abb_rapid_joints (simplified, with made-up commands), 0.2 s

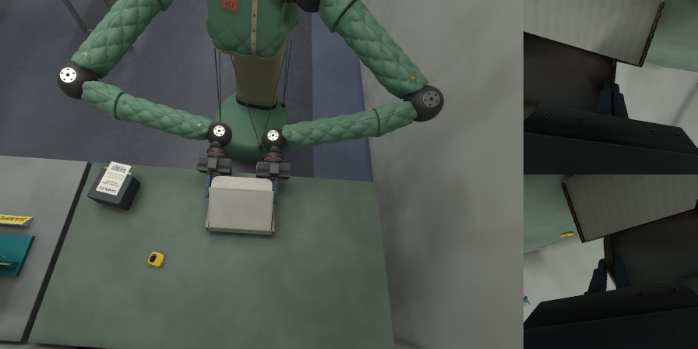R joints 75 28 -99 115 -9 -81 100, 802 46 102, 97 11 -21, -10 99 5, 15. L joints 69 55 -93 125 -12 -80 101, 777 247 103, 96 17 -20, -18 98 -5, 2. Torso joints 583. Base. Camera 1051 251 922, -40 -6 -92, -21 98 2
T_ROB_R: MoveAbsJ [74.6,28.5,-98.6,114.6,-8.9,-80.8,99.9], v10, fine, tool0;
T_ROB_R: g_MoveTo 14.6;
T_ROB_L: MoveAbsJ [68.6,55.3,-93.0,125.2,-12.3,-80.5,100.7], v10, fine, tool0;
T_ROB_L: g_MoveTo 2.1;
Set_torso [583.0];
Set_base [0.0,0.0,0.0];

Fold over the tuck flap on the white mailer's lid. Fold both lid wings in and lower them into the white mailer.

T_ROB_R: MoveAbsJ [74.5,28.3,-98.5,114.4,-8.8,-81.3,99.8], v10, fine, tool0;
T_ROB_R: g_MoveTo 16.1;
T_ROB_L: MoveAbsJ [68.5,55.5,-92.9,125.3,-12.1,-80.0,100.8], v10, fine, tool0;
T_ROB_L: g_MoveTo 0.4;
